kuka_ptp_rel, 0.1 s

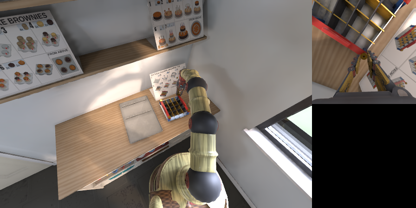R joints 10 65 17 44 0 54 26, 813 -140 907, -1 0 -100, 60 80 0, 23. Torso joints 386. Base. Camera 53 182 1866, 56 -5 -83, -9 -100 0

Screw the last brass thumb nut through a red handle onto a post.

PTP_REL {A1 0.07, A2 -0.27, A3 0.18, A4 0.31, A5 0.12, A6 -0.30, A7 12.44}
GRIP(14.2)
